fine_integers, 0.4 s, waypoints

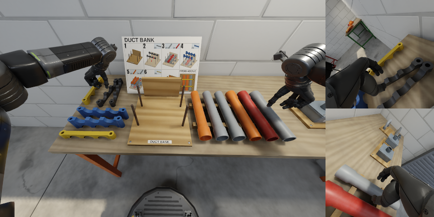R 502 -500 96, 0 7 -100, -1 -100 -7, 49, tips 15 15 124, 23 79 125, 6 79 125, -10 40 66, -22 39 60. L 648 339 80, 1 0 -100, -16 -99 0, 29, tips 14 -25 124, 24 -69 126, 6 -69 125, -10 -40 66, -21 -39 60. Base. Head 1 39. Camera 169 0 448, 65 1 -76, 1 -100 0
50192,-49960,9633,-30729,86,-29,4927,1508,1459,12440,2348,7860,12529,625,7911,12519,-1013,4030,6576,-2157,3901,5983,64824,33892,8008,31287,-2492,128,2861,1450,-2510,12446,2372,-6855,12556,650,-6887,12506,-986,-4033,6592,-2120,-3930,5968,0,0,0,149,6754

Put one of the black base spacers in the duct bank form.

50169,-49943,9679,-30721,84,-31,4918,1517,1445,12439,2345,7831,12531,618,7944,12540,-1016,4033,6571,-2111,3973,5954,64534,34201,2431,31315,-2473,-10,2856,1450,-2500,12447,2361,-6833,12576,665,-6889,12499,-990,-4040,6597,-2096,-3928,5976,-22,11,2,129,6731
